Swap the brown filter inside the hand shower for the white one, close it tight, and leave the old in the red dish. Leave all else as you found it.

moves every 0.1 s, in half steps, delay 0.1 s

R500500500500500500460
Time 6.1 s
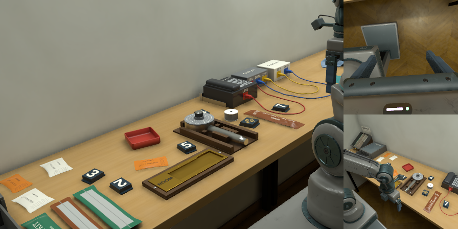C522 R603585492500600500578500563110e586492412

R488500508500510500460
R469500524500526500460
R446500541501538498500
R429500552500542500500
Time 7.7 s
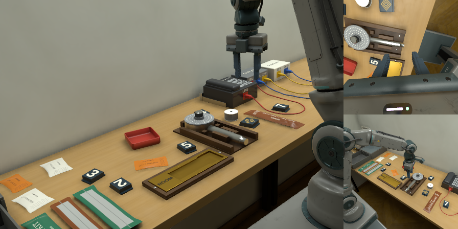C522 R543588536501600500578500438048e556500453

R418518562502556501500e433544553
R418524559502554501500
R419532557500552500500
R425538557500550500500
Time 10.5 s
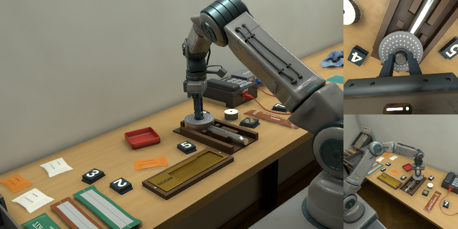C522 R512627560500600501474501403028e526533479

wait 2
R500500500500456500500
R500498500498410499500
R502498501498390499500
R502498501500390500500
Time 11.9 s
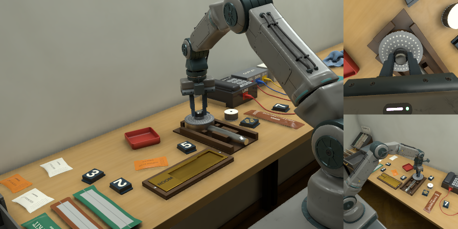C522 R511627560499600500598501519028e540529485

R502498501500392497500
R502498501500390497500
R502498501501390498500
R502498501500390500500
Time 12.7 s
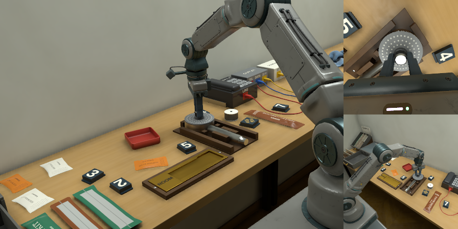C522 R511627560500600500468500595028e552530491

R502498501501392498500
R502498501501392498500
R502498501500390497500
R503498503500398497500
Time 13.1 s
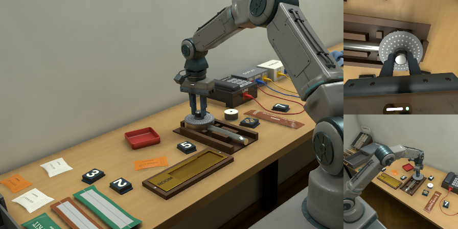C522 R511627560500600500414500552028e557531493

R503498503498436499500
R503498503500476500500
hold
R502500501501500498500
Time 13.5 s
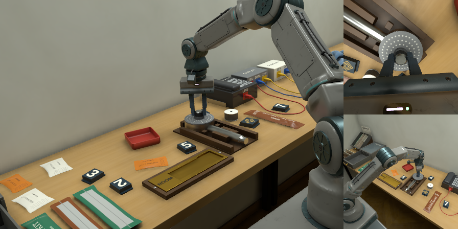C522 R511627560499600500401499515028e560532495

R500500500500500500500
hold
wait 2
R500500500500500500500
hold
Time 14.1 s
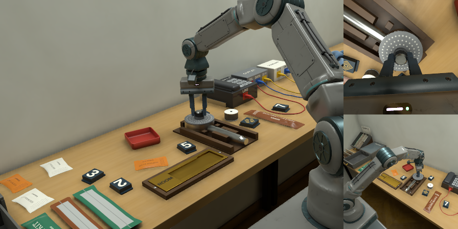C522 R511627560499600500401499514028e561532495

hold
hold
R500500500500502500510
hold
hold
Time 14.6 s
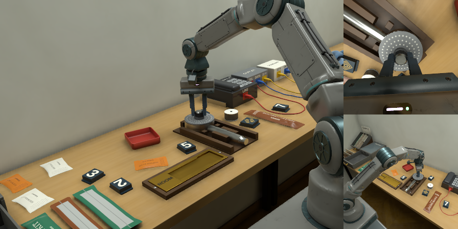C522 R511627560499600500401498514038e561532495

hold
hold
R500500500500530497500
R502500501500572497500
R500498500500598500500
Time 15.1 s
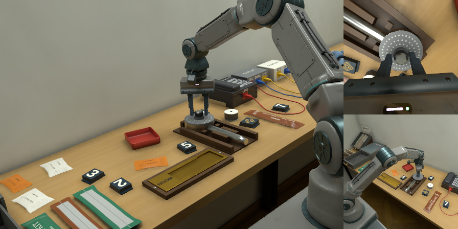C522 R511627560499600500402499522038e560532495

R501498498502606501500
R501498498502606501500
R500500500502606501500
R500500500500608503500
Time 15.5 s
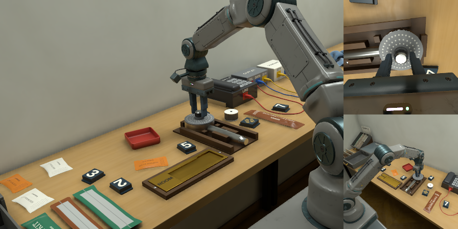C522 R511627560500600500451500587038e553530491

R500500500499608502500
R500500500500606500500
R500500500500606500500
R500500500502606501500
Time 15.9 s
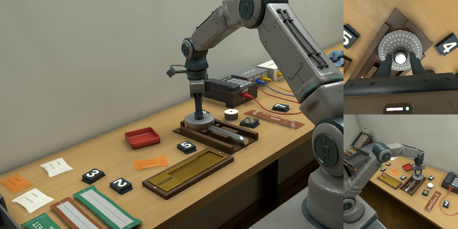C522 R511627560500600500518500598038e549529489

R500498500502606501500
R498500499499606502500
R498500499499608502500
R500500500500608500500
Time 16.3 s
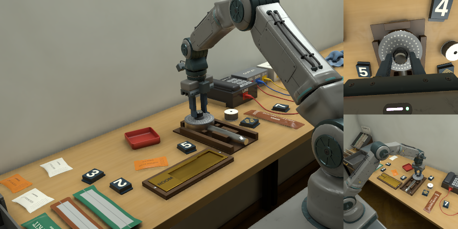C522 R511627560500600500582500557038e543529487

R501500498502606501500
R501500498502606501500
R500500500500606500500
R497500500499606502500
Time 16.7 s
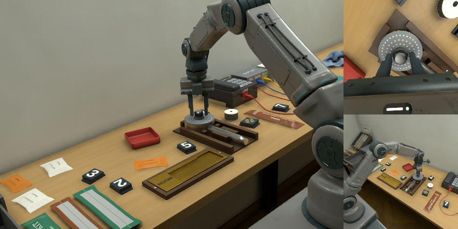C522 R512627560500600500596500472038e536530483

R498502499499606502500
R501500498500608500500
R500500500500608500500
R500500500500606500500
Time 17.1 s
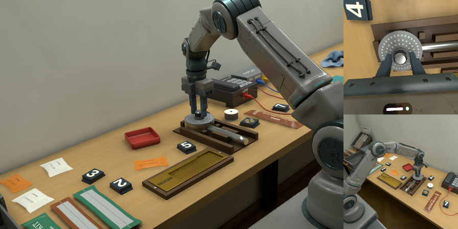C522 R511627560500600500557500418038e532531482

R500500500500606500500
R500500500500606500500
R500500500500606500500
R500500500500580500500
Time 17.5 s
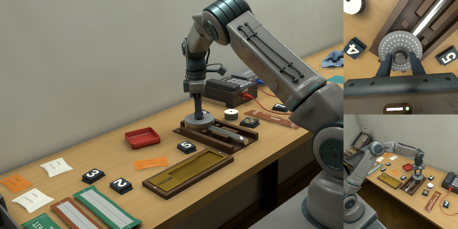C522 R511627560500600500482500402038e526533480

R500500500500538500500
hold
R503500500500500500484
hold
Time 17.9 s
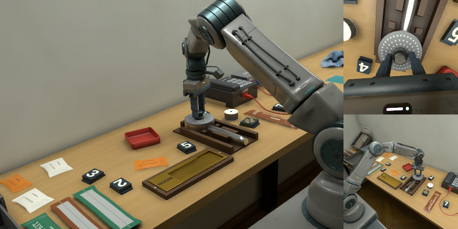C522 R511627560500600500448500415038e524535479

R500500500
hold
hold
R500500500500472500500
R500500500501430498500
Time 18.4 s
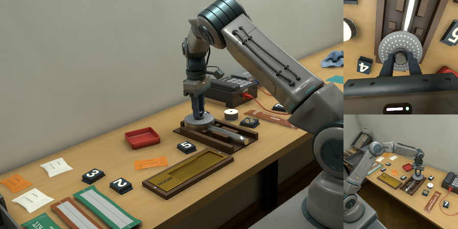C522 R511627560500600500450500414028e525534479

R500500500502402501500
R500500500500394500500
R500500500500394500500
R500500500500394500500
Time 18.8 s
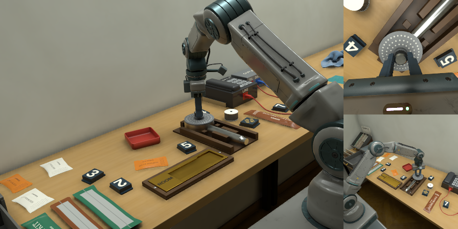C522 R511627560500600500508500400028e528532480

R500500500500392500500
R502498501501392498500
R502498501500394500500
R502498501500394500500
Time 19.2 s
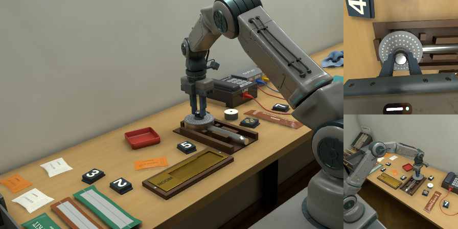C522 R511627560500600500582500443028e536530483

R500498500500392500500
R501498498500392497500
R501498498500394497500
R500498500498394499500
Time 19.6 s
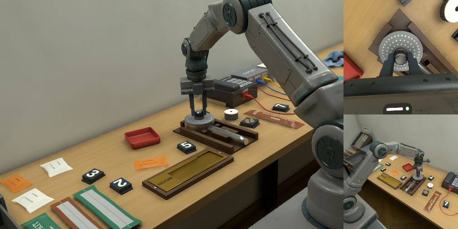C522 R511627560500600500598500518028e541529485

R500500500498394499500
R502498501500394500500
R502498501501392498500
R502498501501392498500
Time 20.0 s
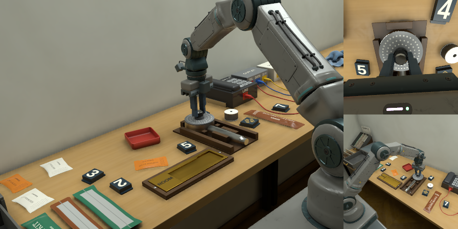C522 R511627560500600500565500576028e546529488

R502498501501394498500
R502498501501394498500
R502498501500392497500
R502500501500392497500
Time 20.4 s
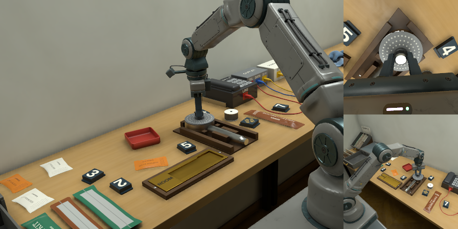C522 R511627560500600500492500600028e551529490

R502500501500394500500
R502500501500394500500
R502500501498394499500
R502500501500394497500
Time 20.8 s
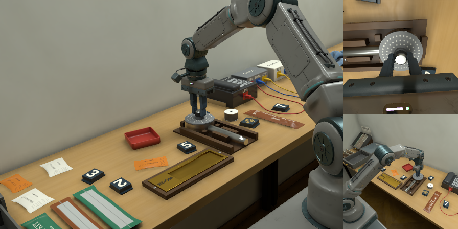C522 R511626560500600500424500565028e557530493

R500500500500420497500
R500498500500462500500
hold
hold
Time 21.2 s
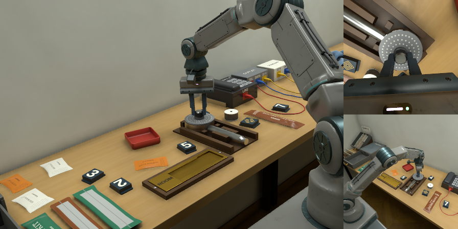C522 R511626560500600500401499515027e560532495

R501500498498500499510
hold
hold
R500500500
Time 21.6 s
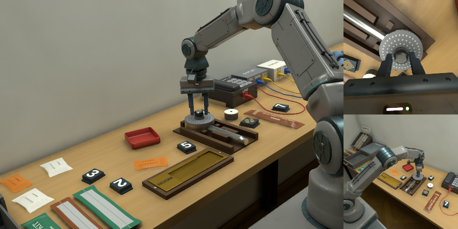C522 R512626560500600500401500515037e560532495

R500500500500510500500
R500500500502548501500
R498500499502586501500
R498498499500604500500
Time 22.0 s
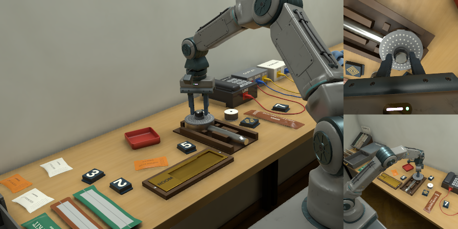C522 R512626560500600500411500546037e558531494

R500498500500606500500
R500500500502606501500
R500500500502608501500
R500500500500608503500
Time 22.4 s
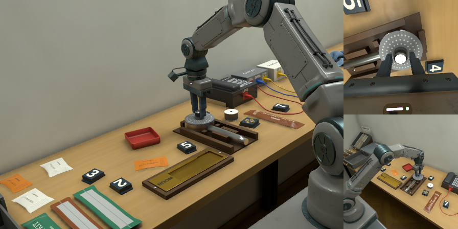C522 R512626560500600500460500592037e554530492

R500500500500606503500
R501500498500606500500
R498498499500606500500
R498498499500606500500
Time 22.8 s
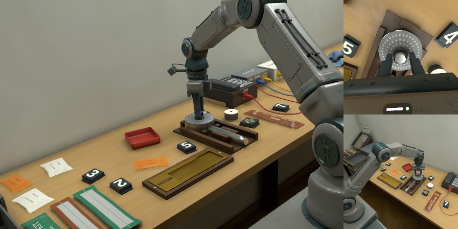C522 R511626560500600500546500589037e547529488

R500500500502608501500
R500500500502608501500
R500500500499606502500
R500500500499606502500
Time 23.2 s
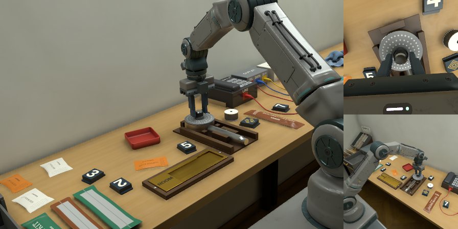C522 R511626560500600500592500539037e543529486

R500502500500606500500
R500500497500606500500
R498500499502606501500
R500500500502608501500
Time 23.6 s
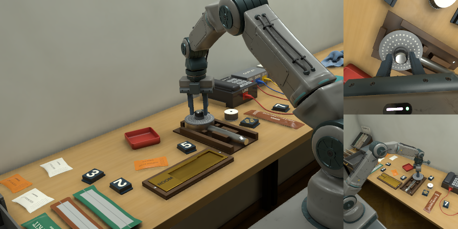C522 R511626560500600500593500463037e537530484

R500500500500608500500
R500500500499606502500
R500500500500606500500
R501500498500606500500
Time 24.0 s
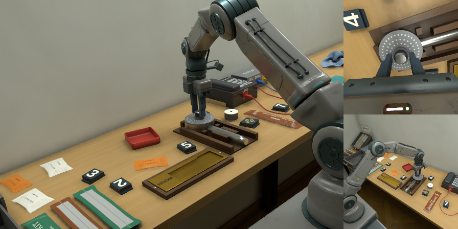C522 R512626560500600500530500405037e530532481

R498502499500606500500
R500502500502608501500
R500500500502608501500
R501500498500606500500
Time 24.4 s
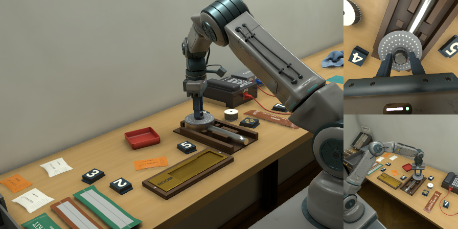C522 R511626560500600500454500411037e525534479

R500500500500596500500
R499500502500558500500
R500500500500520500500
hold
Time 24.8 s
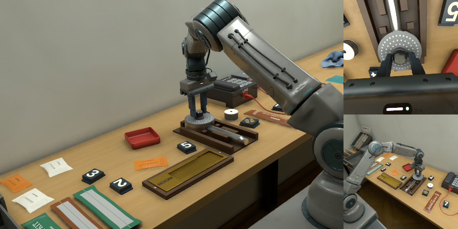C522 R511626560500600500420500440037e522536477

R501500498500500500485
hold
hold
hold
R500500500500490500500
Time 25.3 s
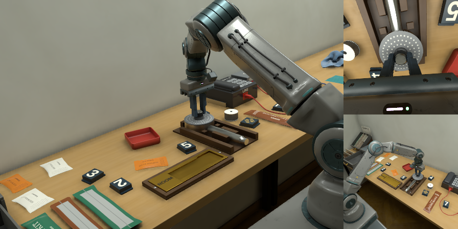C522 R511626560500600500419500441027e522536477

R500498500500452500500
R502498501500414500500
R502498501500396500500
R502498501500394500500
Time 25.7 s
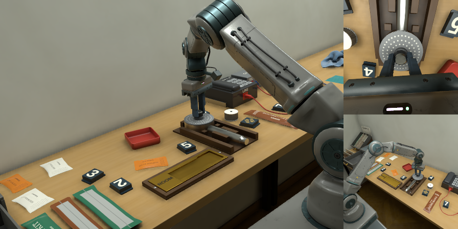C522 R511626560500600500443500418027e524534478

R500498500500394500500
R500498500501392498500
R500498500501392498500
R500498500500394500500
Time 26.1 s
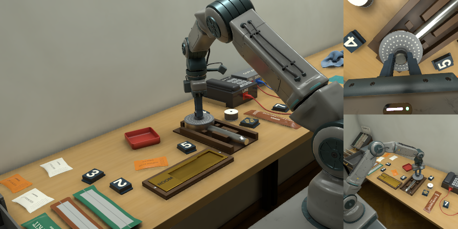C522 R511626560500600500527500404027e531531481

R502498501498394499500
R502498501500392500500
R500498500500392500500
R500498500500394500500
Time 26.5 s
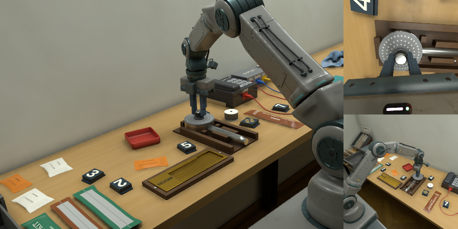C522 R512626560500600500582500443027e535530483

R500498500500394497500
R500498500501394498500
R500498500500392500500
R502498501498392499500
